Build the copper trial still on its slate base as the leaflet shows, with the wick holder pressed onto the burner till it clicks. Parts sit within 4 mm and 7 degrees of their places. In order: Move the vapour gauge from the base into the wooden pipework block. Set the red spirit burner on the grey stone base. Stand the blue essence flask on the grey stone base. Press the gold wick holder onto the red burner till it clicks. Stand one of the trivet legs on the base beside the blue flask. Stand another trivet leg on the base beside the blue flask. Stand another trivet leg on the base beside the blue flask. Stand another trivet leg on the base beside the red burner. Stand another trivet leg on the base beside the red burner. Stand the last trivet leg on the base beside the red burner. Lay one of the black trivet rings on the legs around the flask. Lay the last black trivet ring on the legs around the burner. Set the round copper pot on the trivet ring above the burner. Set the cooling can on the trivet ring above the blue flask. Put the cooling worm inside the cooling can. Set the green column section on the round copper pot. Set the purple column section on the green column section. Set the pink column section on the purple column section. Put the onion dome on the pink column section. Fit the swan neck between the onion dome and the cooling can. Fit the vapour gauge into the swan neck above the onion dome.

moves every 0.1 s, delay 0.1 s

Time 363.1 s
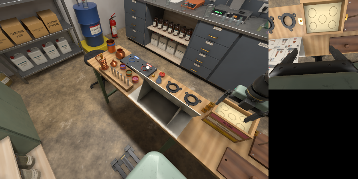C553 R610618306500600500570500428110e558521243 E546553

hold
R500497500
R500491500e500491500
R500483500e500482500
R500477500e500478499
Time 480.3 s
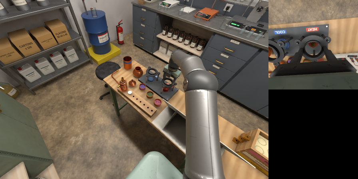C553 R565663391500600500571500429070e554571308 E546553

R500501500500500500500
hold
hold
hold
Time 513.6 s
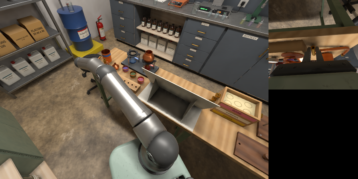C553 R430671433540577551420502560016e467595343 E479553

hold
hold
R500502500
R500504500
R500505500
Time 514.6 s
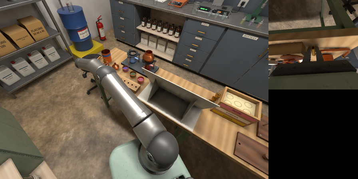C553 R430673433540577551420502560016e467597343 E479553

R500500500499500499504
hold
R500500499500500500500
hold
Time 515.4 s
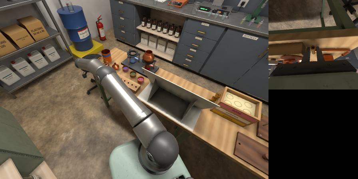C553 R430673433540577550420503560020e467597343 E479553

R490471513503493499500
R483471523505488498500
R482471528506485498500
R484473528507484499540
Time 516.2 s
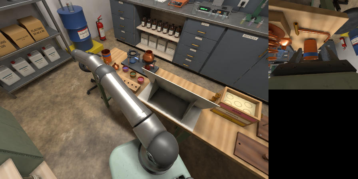C553 R422654447527570567407500538091e466595343 E479553

hold
hold
hold
R500499502500499500500
R498488514503493499500
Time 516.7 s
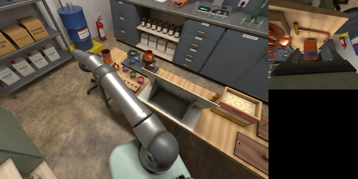C553 R422654446527570567407500537095e466595343 E479553

R497477527506486499500
R504471535507483499500
R513471537506484498500
R525478535504490499500
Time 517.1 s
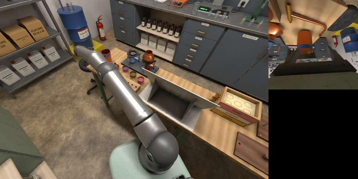C553 R422646457516564575402499521095e470592345 E479553

R534487530
R530501520
R518511510
R508511503
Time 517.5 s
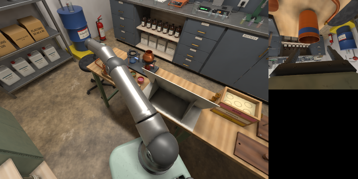C553 R434640469509562578401500512095e479590350 E479553

hold
hold
hold
R500509500
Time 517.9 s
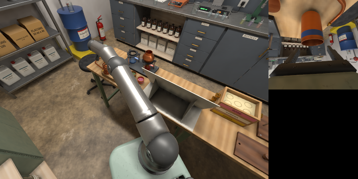C553 R436643470509562578401500512095e480590350 E479553

R500517500500500499500
R500519500
R500516499
R500513499
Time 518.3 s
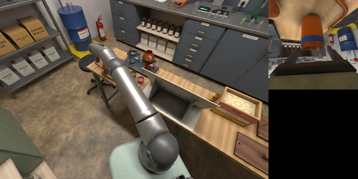C553 R436648470510561578401501512095e480592351 E479553

R500510500
R500505500
hold
hold
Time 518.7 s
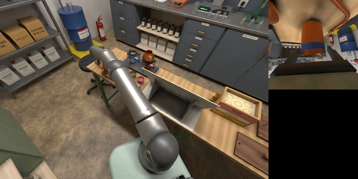C553 R436653470510561578401501512095e479594351 E479553

R500500500500500500474
hold
hold
hold
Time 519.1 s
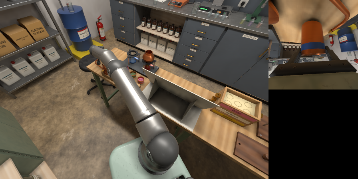C553 R436653470510561578401501512079e479594351 E479553

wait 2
R504490500
R510478499500501500500
R522468498500504500500e515469499
R532466497500506500500
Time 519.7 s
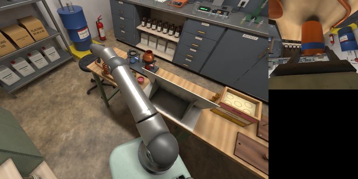C553 R439647469511562578401501513079e480590350 E479553

R539467496500507500500
R541468495500507500500
R542471496500508500500
R543472496500508500500
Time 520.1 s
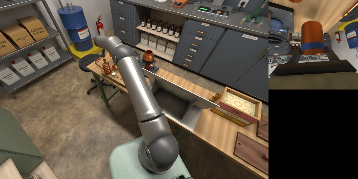C553 R457633468519562576403501524079e489574348 E479553

R543474495500508500500
R545475495501508500500
R546477495501508499500
R546480495500507499500
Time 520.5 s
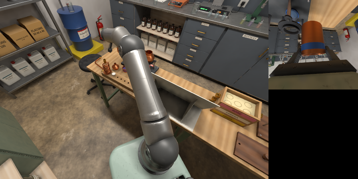C553 R476622465528561574406500535079e497562345 E479553

R546487495500507500500
R542495496500506500500
R527506497500504500500
R513513498
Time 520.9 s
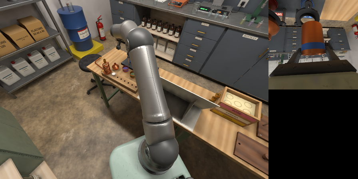C553 R495618464535561571410501544079e504554342 E479553

R505510499
hold
hold
hold
R500500500
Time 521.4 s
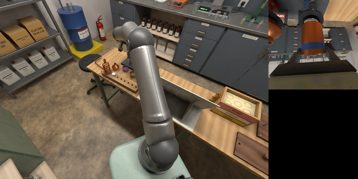C553 R497621463536561570411501545079e505554342 E479553

R500502499
R500504499
R500504499
R500504500
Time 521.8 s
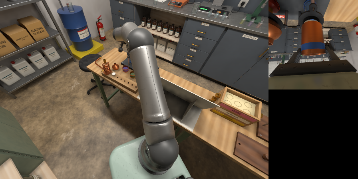C553 R497622463536561571411501545079e505554342 E479553

R500505500
R500505500
R500504499
R500504500
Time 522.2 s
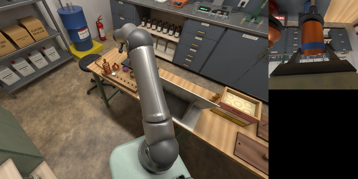C553 R497625463536561570411501545079e504555342 E479553

R500503500
hold
hold
hold
R500501500500500500510
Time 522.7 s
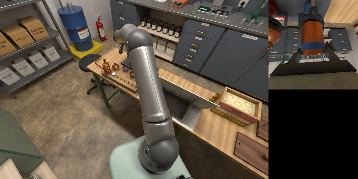C553 R497625463536561571411501545079e504556342 E479553

hold
hold
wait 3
R500498500
R500491500e502492501
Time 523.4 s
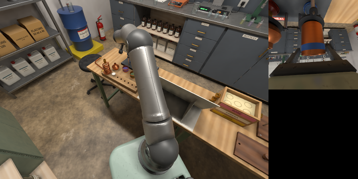C553 R497626463536561571411501545089e504556343 E479553

R500483500e502484501
R500477500e501479500
R500476500e501479500
R500478500e501480500
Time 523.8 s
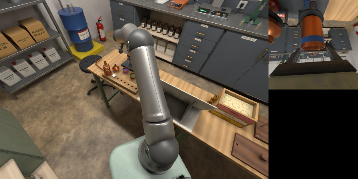C553 R497625463536561571411501545089e505555342 E479553

R500482500e500481500
R500487500e498483502
Re498491502
hold
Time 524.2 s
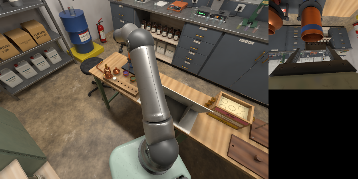C553 R497625463536561571411501545089e505555343 E479553

hold
hold
hold
R492495494500501500460
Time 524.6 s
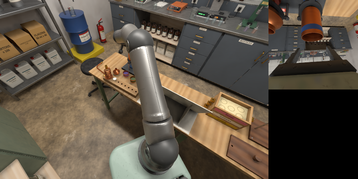C553 R497626463536561571411501545089e504556343 E479553

R482492487500501500460
R470495478500502500460
R463502472500503500484
R458508469500503500500
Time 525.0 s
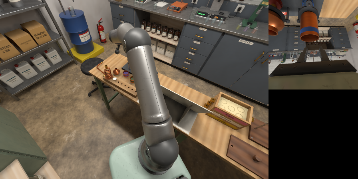C553 R490624458537561570411500546038e501553340 E479553

R457511469500503500500
R458513469500504500500
R458515468500504500500
R458516469500504500500
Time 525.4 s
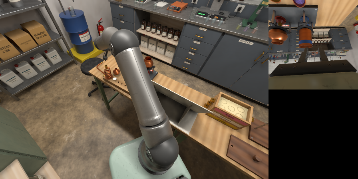C553 R471628444540561568414500551034e490553334 E479553

R459518470499503500500e478510496
R461521471499503500500
R464522473500503501500
R472522480500502500500
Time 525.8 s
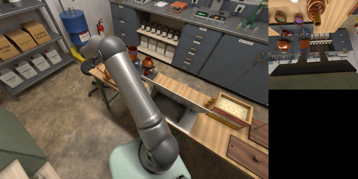C553 R453636430544561566417500555034e479557332 E479553

R483519488500501500500
R493511495
R498503498
hold
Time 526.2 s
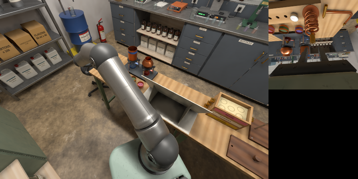C553 R444644424545561565418500557034e473562331 E479553

hold
R500509500
R500517501
R500518501
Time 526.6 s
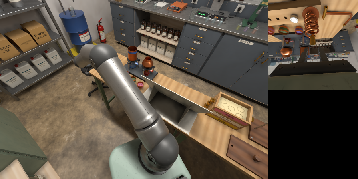C553 R444647424545562565418500557034e473562331 E479553

R500515500
R500512500
R500510500
hold
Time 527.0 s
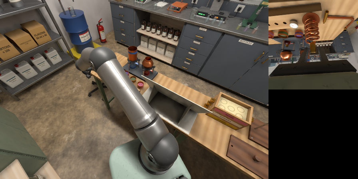C553 R444653424545561565418500557034e471566333 E479553

hold
R500500500500500500476
hold
hold
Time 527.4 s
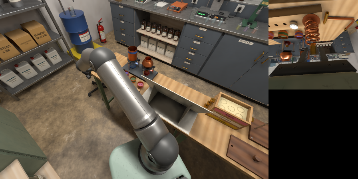C553 R444654424545562565418500557021e471567333 E479553

hold
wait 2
R500488500
R500476500
R503467502
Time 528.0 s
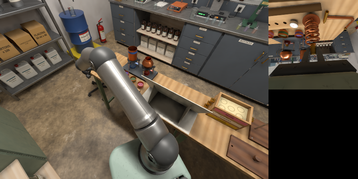C553 R444650424545562565418500557020e471566332 E479553

R508463506
R516460512
R522459516500501500500
R527461520
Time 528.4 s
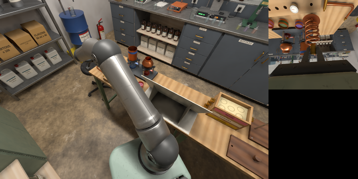C553 R449634428545562565418500557020e476558330 E479553

R529463522
R531465523501501500500
R532466524
R533468524
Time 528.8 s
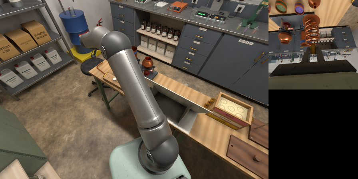C553 R462618438546562564419500558020e485552331 E479553

R534469524500501500500
R534470525
R534472526500501500500e519502511
R536474527e519505513
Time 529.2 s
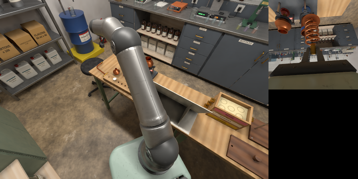C553 R477605449546562563419500559020e493550334 E479553

R537477527501501499500e517507513
R535485526e514510514
R532494524
R521507516500500500500
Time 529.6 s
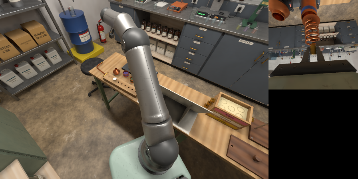C553 R493597460548561563420500560020e501553340 E479553

R510518507
R502523502
R501521500
R499512499
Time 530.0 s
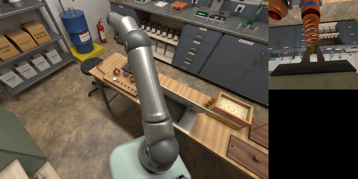C553 R498604463548561563420500560020e503557343 E479553

R499503499
hold
hold
R500500500
R500502500
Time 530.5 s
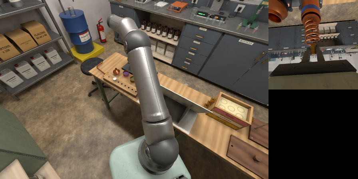C553 R498606463547561563420500560020e502557343 E479553

R500504500
R500505500
R500504500
R500504500
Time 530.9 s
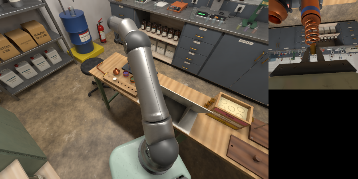C553 R498608463547562563420500560020e502557343 E479553

R500504500
R500504500
R500504499
R500504499
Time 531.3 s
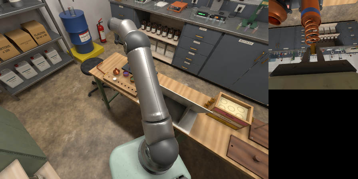C553 R498610463547561563420500560020e502558344 E479553

R500503500
hold
hold
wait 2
R500508500
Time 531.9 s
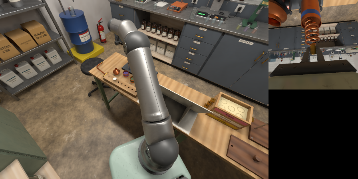C553 R497612463547561563420500560020e502558344 E479553

R500516500
R500519500
R500518499
R500518499
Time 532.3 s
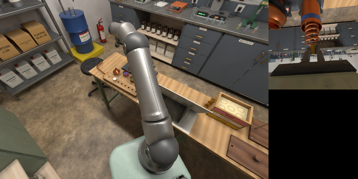C553 R498617464547561563420500560020e501559344 E479553

R500517500
R500514500
R499511499
R499509500
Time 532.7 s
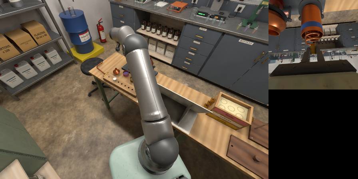C553 R498625463548561563420500560020e500562346 E479553

R500508500
R500508500
R500508499
R500509500
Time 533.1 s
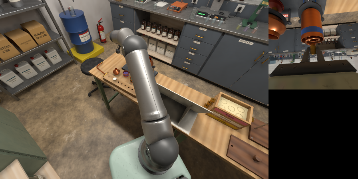C553 R497629463547562563420500560020e500563347 E479553

R500508500
hold
hold
R500501500
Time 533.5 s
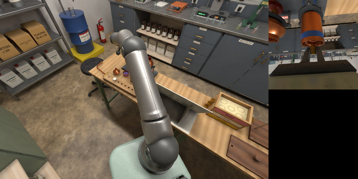C553 R497632463547561563420500560020e499564347 E479553

hold
hold
R500502500500500500510
R500502500500500500509
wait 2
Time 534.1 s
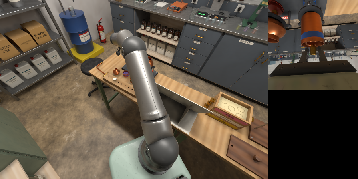C553 R497632463547562563420500560030e499564347 E479553

R500499500
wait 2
R500498500
R500488500
R500478499500501501500
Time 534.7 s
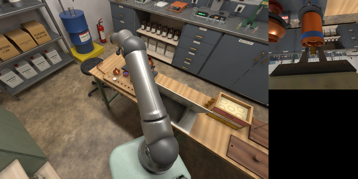C553 R497632463547561563420500560029e499564347 E479553

R501478493499502502500
R501484484498504503500
R501497471497508505500
R502510460496512506500
